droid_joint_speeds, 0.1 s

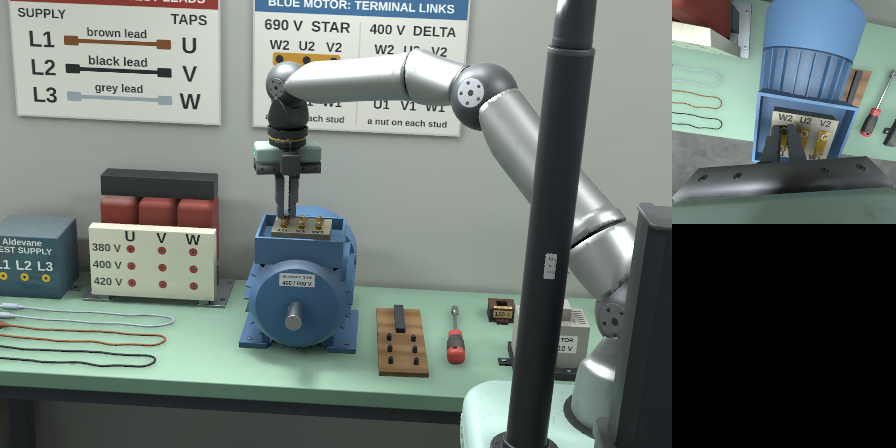R joints -42 46 22 57 -16 79 -134, 441 519 243, 0 0 -100, 25 -97 0, 9. Torso joints 513. Camera -1182 352 800, 94 5 -34, 6 -100 4

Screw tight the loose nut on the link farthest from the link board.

[0.00, 0.00, -0.01, 0.00, 0.01, 0.00, 0.00, 1.00, 0.000]
